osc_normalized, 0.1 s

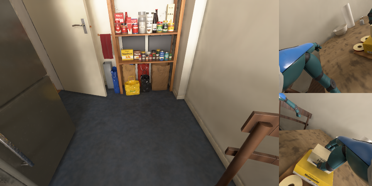R 517 -33 865, 15 29 -95, 93 27 24, 45, tips 15 15 124, 21 75 125, 4 75 125. L 503 219 864, 26 -21 -94, -97 -1 -26, 96, tips 16 36 106, 21 -130 107, 4 -130 109. Base. Camera 345 522 1103, 1 83 -56, 100 -3 -3

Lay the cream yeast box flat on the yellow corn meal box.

[0.002, -0.009, -0.004, 0.000, 0.000, 0.000, 0.39, 0.000, 0.000, 0.000, 0.000, 0.000, 0.000, 0.000, 0.000, 0.000, 0.000, 0.000, 0.000, 0.000, 0.000, 0.000, -1.00, 0.000, 0.000, 0.000, 0.000, 0.000, 0.000, 0.000, 0.000, 0.000, 0.000, 0.000, 0.000]
